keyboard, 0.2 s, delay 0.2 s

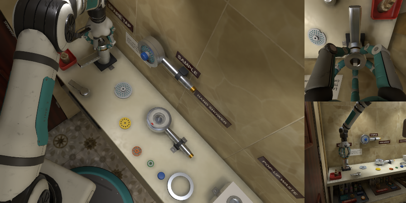R -130 927 668, 0 100 0, 23 0 97, 52, tips 0 -34 146, 32 -11 146, 20 28 146, -20 28 146, -32 -11 146. Camera 1073, 9 92 39, 100 -10 0

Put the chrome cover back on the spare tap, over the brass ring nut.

> f5 x15
